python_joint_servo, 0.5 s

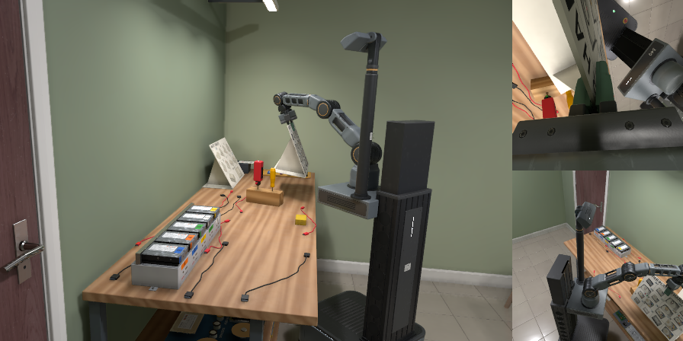R joints -7 44 45 -14 109 50, 583 23 381, -27 -27 -92, -65 -65 39, 3. Torso joints 548. Base. Camera -1139 1534 598, 79 -58 -20, -58 -81 3
arm.servo_j([-0.130, 0.768, 0.787, -0.252, 1.896, 0.874])
arm.gripper.move(0.003)
torso.move(0.548)
base.move(0.000, 0.000, 0.000)

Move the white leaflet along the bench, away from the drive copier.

arm.servo_j([-0.142, 0.930, 0.868, -0.321, 1.761, 0.915])
arm.gripper.move(0.000)
